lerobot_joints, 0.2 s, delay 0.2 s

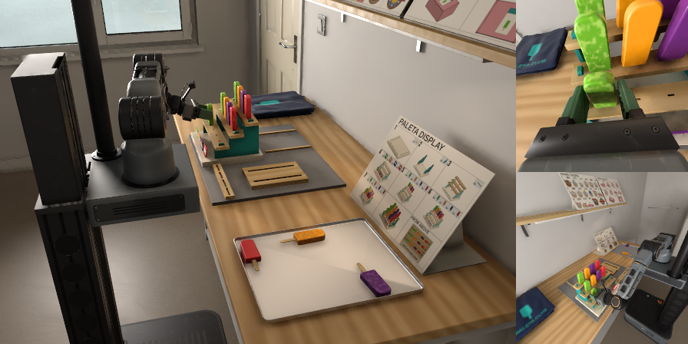R joints -83 74 58 100 -72 128, 308 583 133, 94 1 -34, 1 -100 1, 48. Torso joints 579. Base. Camera 67 -1210 775, 21 87 -45, 97 -25 -1
{"j1.pos": -83.0, "j2.pos": 74.1, "j3.pos": 57.6, "j4.pos": 100.5, "j5.pos": -71.5, "j6.pos": 128.1, "grip.pos": 51, "t1.pos": 579.1, "forward.pos": 0.0, "left.pos": 0.0, "turn_left.pos": 0.0}

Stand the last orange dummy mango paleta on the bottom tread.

{"j1.pos": -85.3, "j2.pos": 72.1, "j3.pos": 59.9, "j4.pos": 101.9, "j5.pos": -73.2, "j6.pos": 128.7, "grip.pos": 51, "t1.pos": 579.1, "forward.pos": 0.0, "left.pos": 0.1, "turn_left.pos": 0.0}
